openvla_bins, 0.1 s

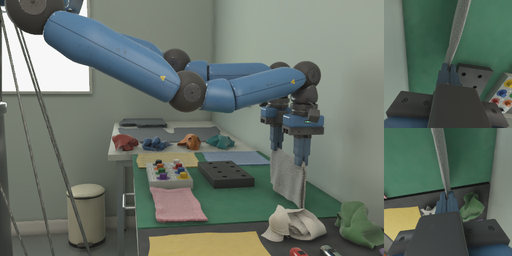R 289 87 1018, -1 99 15, 98 -2 18, 5. L 264 57 1200, -1 99 15, -98 2 -18, 5. Base. Camera 1181, 1 -99 -15

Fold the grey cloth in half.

128 128 128 128 128 128 0 128 128 128 128 128 128 0 128 128 128
